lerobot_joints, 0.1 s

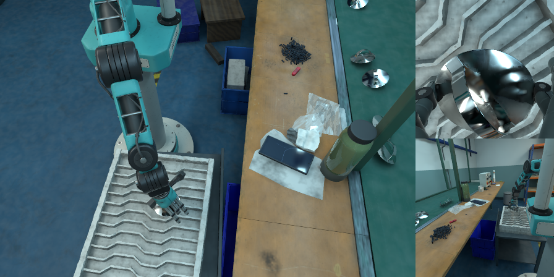R joints -25 85 60 -6 37 -28, 541 271 622, -6 7 -100, 56 83 2, 74, tips 0 -49 121, 19 66 122, 0 40 123, -19 66 122. Camera 893 453 1585, -55 -8 -83, -14 99 0
{"j1.pos": -24.6, "j2.pos": 84.7, "j3.pos": 60.3, "j4.pos": -6.4, "j5.pos": 36.5, "j6.pos": -27.5, "grip.pos": 69, "thumb_x.pos": 0.0, "thumb_y.pos": -48.6, "thumb_z.pos": 121.5, "index_x.pos": 19.3, "index_y.pos": 65.7, "index_z.pos": 121.9, "middle_x.pos": 0.0, "middle_y.pos": 39.8, "middle_z.pos": 122.7, "ring_x.pos": -19.3, "ring_y.pos": 65.7, "ring_z.pos": 121.9}

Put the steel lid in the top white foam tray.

{"j1.pos": -24.4, "j2.pos": 88.7, "j3.pos": 56.3, "j4.pos": -6.2, "j5.pos": 36.1, "j6.pos": -27.5, "grip.pos": 55, "thumb_x.pos": 0.0, "thumb_y.pos": -39.9, "thumb_z.pos": 122.4, "index_x.pos": 19.3, "index_y.pos": 65.6, "index_z.pos": 122.0, "middle_x.pos": 0.0, "middle_y.pos": 27.4, "middle_z.pos": 122.8, "ring_x.pos": -19.3, "ring_y.pos": 65.6, "ring_z.pos": 122.0}
